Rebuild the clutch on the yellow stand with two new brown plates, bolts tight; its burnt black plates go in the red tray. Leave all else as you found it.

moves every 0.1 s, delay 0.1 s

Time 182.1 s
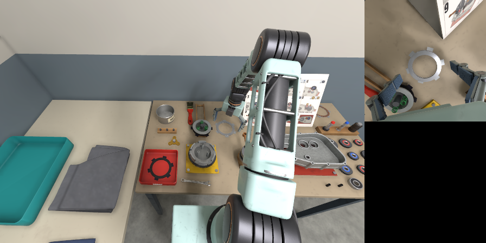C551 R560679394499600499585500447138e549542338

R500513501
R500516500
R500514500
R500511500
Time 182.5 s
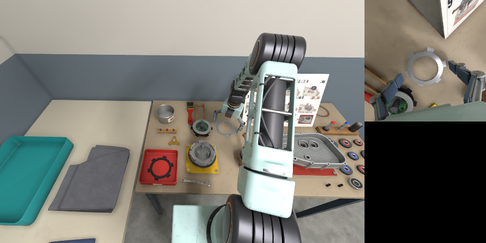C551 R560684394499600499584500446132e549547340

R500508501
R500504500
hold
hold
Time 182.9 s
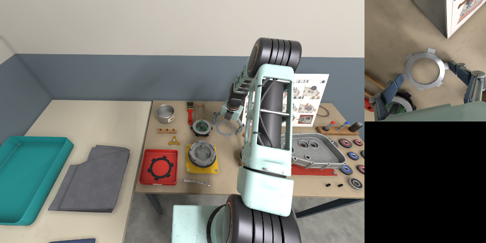C551 R560686395499600500584500446132e549548341

R500501500500500500489
hold
hold
hold
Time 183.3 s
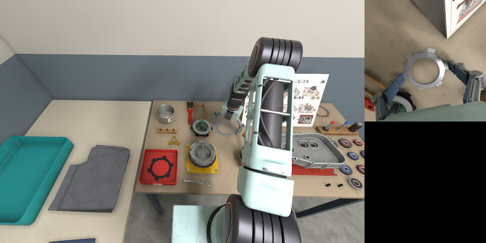C551 R560686395499600500584501446127e550548341

hold
hold
R500503500500500500492
hold
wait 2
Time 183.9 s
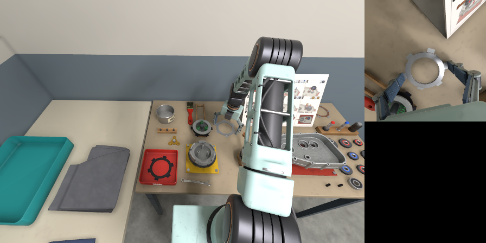C551 R560686395499600500584501446126e549548341

hold
R500496500
R500488499
R499477499
R498469498500499500500
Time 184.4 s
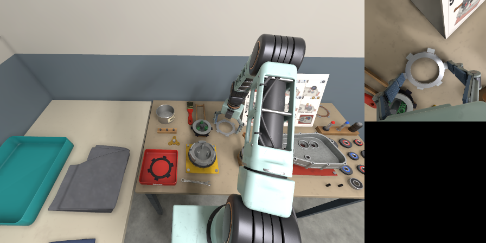C551 R560681394499600500584501446126e549544338

R496466496500498500500
R494467492499498500500
R492469489499497500500
R489471486499495500500
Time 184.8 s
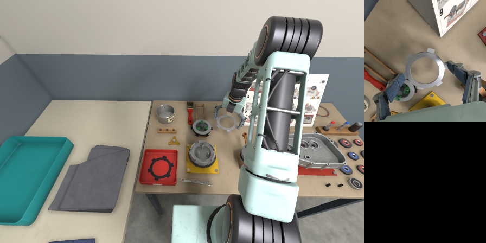C551 R557667391499600500586501449126e547533331

R485475482500494500500
R483479479500494500500
R481484477499493500500
R479489475499492500500
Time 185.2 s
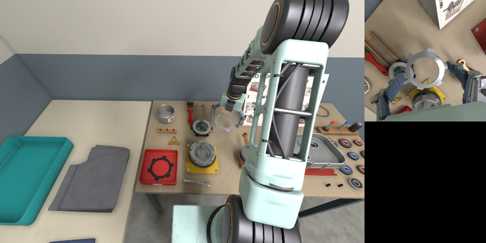C551 R551658384500600500590501456126e544525325

R478494475499491501500
R478496474499491501500
R479498473500492500500
R478499473500492500500
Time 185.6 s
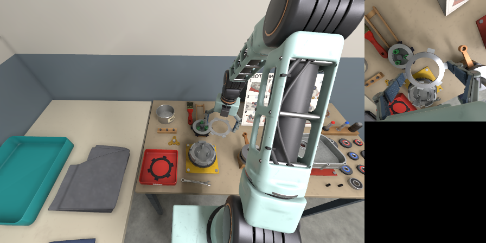C551 R542655372499600500595501469126e540518318

R478500473499491500500
R478501474499491500500
R478502474499492500500
R478503473500492501500
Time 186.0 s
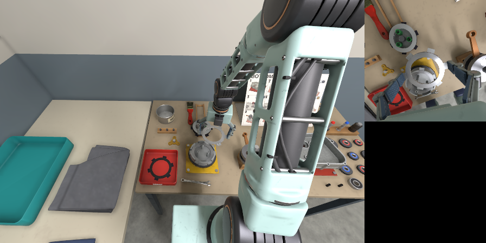C551 R531656359500600499598500483126e535512311

R479505474500492501500
R480507476499492500500
R483510480499493500500
R488511486500495500500
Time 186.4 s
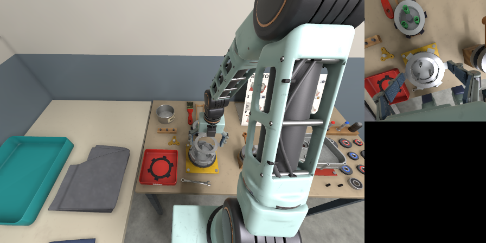C551 R523658350500600499600500493126e532511309

R494511492
R497510496
hold
hold
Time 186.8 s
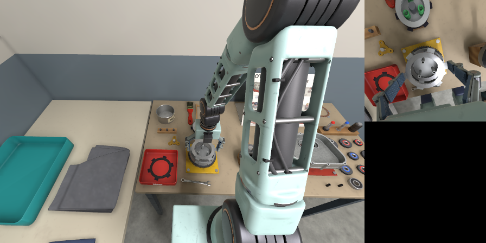C551 R521663346500600499600500496126e529512311

R500500500
hold
hold
hold
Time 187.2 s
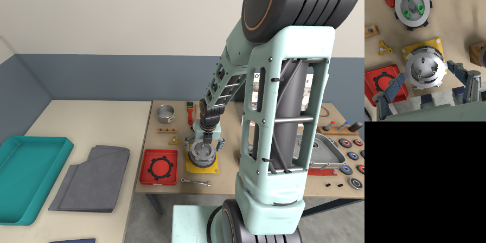C551 R521663346500600499600500496126e529512312

hold
R500501500500499500500
R500503500
R501505500
R501505500
R500505500
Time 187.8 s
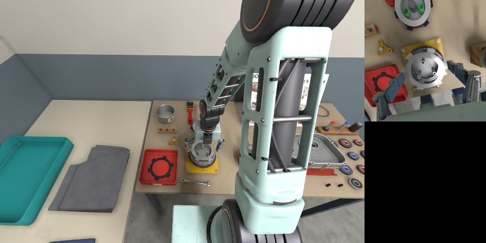C551 R521664346500600499600500497126e529513313

R500506500
R500506500501500500500
R500505500
R500505499
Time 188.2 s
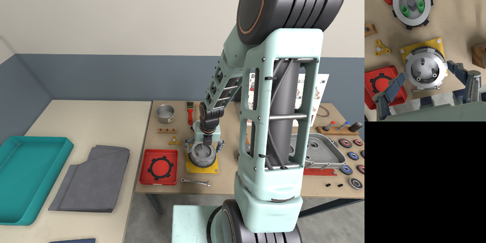C551 R521667346500600500600500497126e529515315

R500506500
R500506500
R500504500
hold
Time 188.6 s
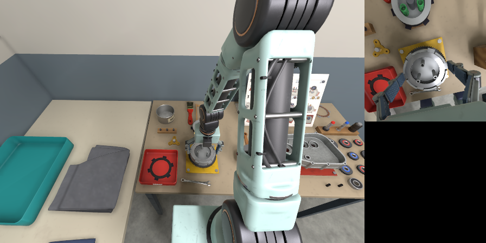C551 R521669346500600500600500497126e528516317

hold
R500500500500500500512
hold
hold
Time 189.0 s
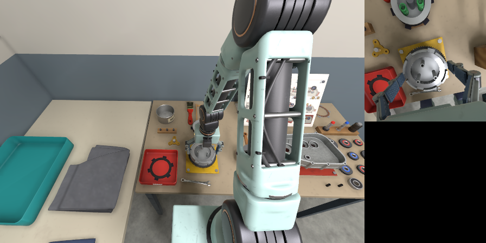C551 R521670346500600500600500497131e528517317

hold
hold
hold
R500490500
R500477500
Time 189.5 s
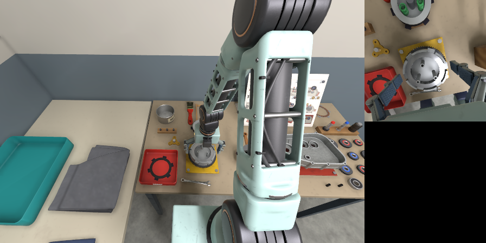C551 R521670346500600500600500497138e528517317

R500463500
R501454500499500500500
R501450500
R500452500
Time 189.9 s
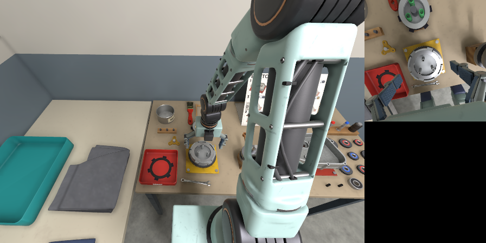C551 R521655346500600500600500497138e530508304

R500460500
R500472500
R500486501
hold
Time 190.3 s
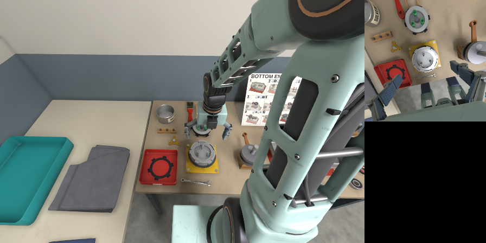C551 R521638346500600500600500497138e531502289

hold
hold
hold
B500499500
B500497500
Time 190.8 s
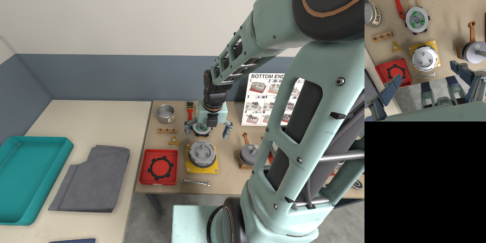C551 R521637346500600499600500497138e531501288

B500494500
B500492500
B500490500
B501487500
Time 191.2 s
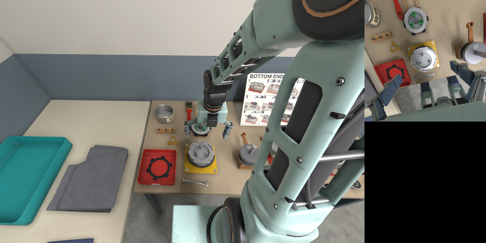C551 R521637346500600499600500497138e531501288

B501485500
B501483500
B500481500
B500479500
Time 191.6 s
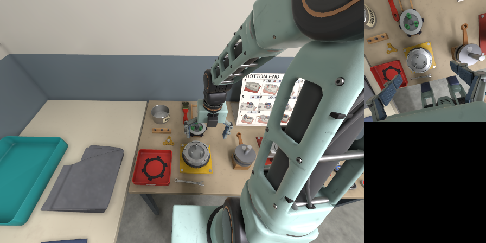C551 R521637346500600499600500497138e532501288

B500477500
B501475500
B501473500
B501471499
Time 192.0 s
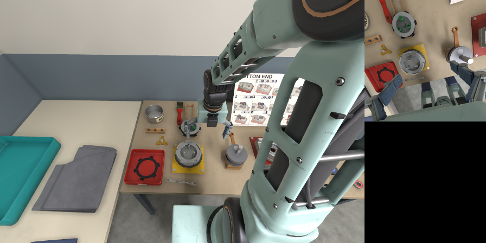C551 R521637346500600499600500497138e533501288

B501470499
B501468500
B501467500
B501466500
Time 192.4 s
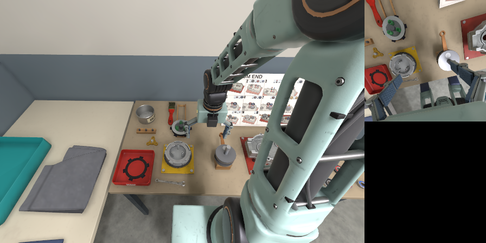C551 R521637346500600499600500497138e533501288

B501465500
B501464500
B501462500
B501461500
